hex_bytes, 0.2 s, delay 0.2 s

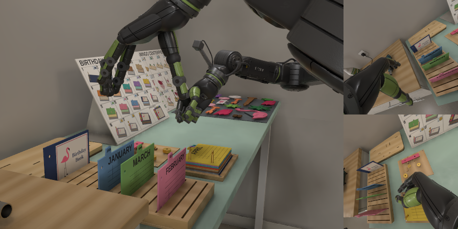R 35 221 916, -26 45 -85, -65 57 50, 1, tips 15 35 124, 16 59 126, 7 44 74, -10 40 66, -21 39 60. L -37 91 559, 0 100 0, 96 0 -29, 96, tips 15 12 123, 21 -106 124, 4 -106 125, -13 -107 122, -28 -104 102. Base. Camera 331, 0 23 97, 100 -2 0

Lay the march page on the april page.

88880C9237A788658DFD7800800800800800800800800800800800800800800800800800800800800800000800800800800800800800800800800800800800800800800800800
